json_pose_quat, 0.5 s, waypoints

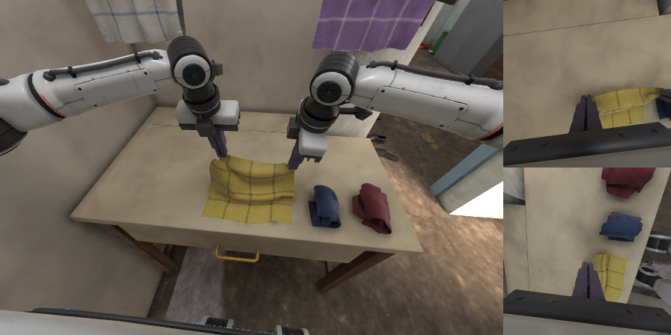R 506 -71 904, 20 7 -98, -98 1 -20, 2. L 523 129 915, 22 -4 -97, 0 -100 5, 2. Base. Head 6 49. Camera 148 8 1286, 66 7 -75, 10 -100 0
{"right": {"position": [0.506, -0.071, 0.904], "rotation": [0.097, -0.702, 0.704, -0.047], "gripper": 0.002}, "left": {"position": [0.523, 0.129, 0.915], "rotation": [0.023, 0.994, 0.001, 0.110], "gripper": 0.002}, "base": [0.000, 0.000, 0.000], "head": [0.099, 0.850]}

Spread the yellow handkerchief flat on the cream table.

{"right": {"position": [0.545, -0.071, 0.863], "rotation": [0.071, -0.703, 0.707, -0.024], "gripper": 0.005}, "left": {"position": [0.565, 0.128, 0.872], "rotation": [0.016, 0.996, 0.000, 0.083], "gripper": 0.001}}
